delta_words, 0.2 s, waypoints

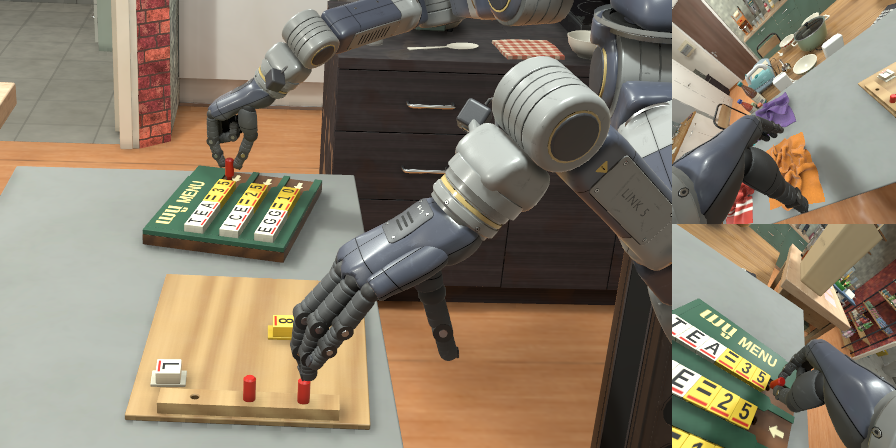R -134 650 1654, -2 100 1, -98 -2 19, 2, tips 15 35 124, 16 59 125, 7 45 63, -10 42 56, -22 41 51. L 58 468 787, 0 100 0, 99 0 14, 96, tips 15 12 123, 21 -106 124, 4 -106 125, -13 -107 122, -28 -104 102. Base. Camera 716, 2 41 91, 100 -5 0

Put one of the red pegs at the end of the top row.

R down 12 tipaway 0 close 2t501510497i501490497m500500500r501499500l501499501 L near 1 tipaway 0 B500500500
